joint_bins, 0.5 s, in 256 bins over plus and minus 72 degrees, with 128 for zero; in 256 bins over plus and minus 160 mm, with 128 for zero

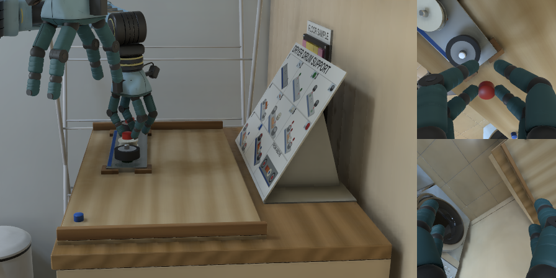R joints 119 -8 -120 32 -47 99 125, 570 -19 305, 0 0 -100, 0 100 0, 112, tips 19 -66 131, 19 66 131, -19 66 131, -19 -66 131. L joints 85 91 -88 125 -95 89 30, 368 375 108, 1 5 -100, 100 -9 1, 17, tips 19 16 131, 19 -17 131, -19 -18 131, -19 18 131. Torso joints 736. Base. Camera 1146 -657 473, -47 83 -29, 87 50 1

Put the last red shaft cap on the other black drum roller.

128 128 128 127 128 128 128 255 128 128 128 128 128 128 128 128 128 128 128 128 126 140 129 130 128 126 119 39 128 128 128 128 128 128 128 129 128 128 127 127 128 128 128 128
